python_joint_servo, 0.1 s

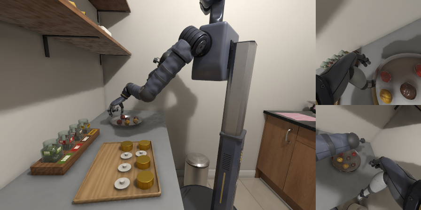R joints 104 3 -109 113 60 -82 116, 435 72 305, 0 0 -100, 100 0 0, 96, tips 15 -12 123, 21 106 124, 4 106 125, -13 107 122, -28 104 102. L joints 34 19 -36 73 -4 -90 84, 610 277 95, 0 0 -100, -52 -86 0, 53, tips 15 -13 124, 24 -81 125, 6 -81 125, -10 -41 66, -21 -39 60. Torso joints 882. Base. Camera -249 866 395, 61 -76 -22, -78 -63 2
right.servo_j([1.812, 0.056, -1.908, 1.977, 1.053, -1.427, 2.029])
right.gripper.move(0.096)
right.move_thumb(0.015, -0.012, 0.123)
right.move_index(0.021, 0.106, 0.124)
right.move_middle(0.004, 0.106, 0.125)
right.move_ring(-0.013, 0.107, 0.122)
right.move_little(-0.028, 0.104, 0.102)
left.servo_j([0.589, 0.332, -0.625, 1.281, -0.067, -1.562, 1.464])
left.gripper.move(0.053)
left.move_thumb(0.015, -0.013, 0.124)
left.move_index(0.024, -0.081, 0.125)
left.move_middle(0.006, -0.081, 0.125)
left.move_ring(-0.010, -0.041, 0.066)
left.move_little(-0.021, -0.039, 0.060)
torso.move(0.882)
base.move(0.000, 0.000, 0.000)

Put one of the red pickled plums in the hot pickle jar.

right.servo_j([1.812, 0.054, -1.908, 1.976, 1.054, -1.427, 2.030])
left.servo_j([0.614, 0.260, -0.649, 1.161, -0.104, -1.504, 1.501])
left.move_thumb(0.015, -0.012, 0.124)
left.move_index(0.024, -0.080, 0.126)
